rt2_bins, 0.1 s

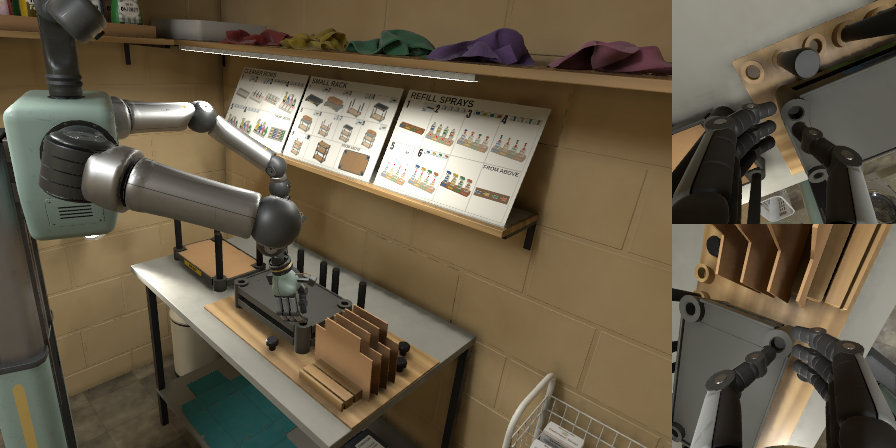R 545 -122 924, 33 -8 -94, -72 -66 -20, 17, tips 0 -18 145, 23 17 146, 0 17 146, -23 16 147. L 625 265 923, -2 -16 -99, -10 -98 16, 17, tips 0 18 145, 23 -17 147, 0 -17 147, -23 -17 146. Base. Camera 132 -1109 1619, 42 83 -37, 90 -43 6

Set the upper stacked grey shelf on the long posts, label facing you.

0 128 128 125 128 128 128 219 128 128 128 128 128 128 128 128 128 128 128 128 128 127 124 128 128 128 219 128 128 128 128 128 128 128 128 128 128 128 128 128 128 128
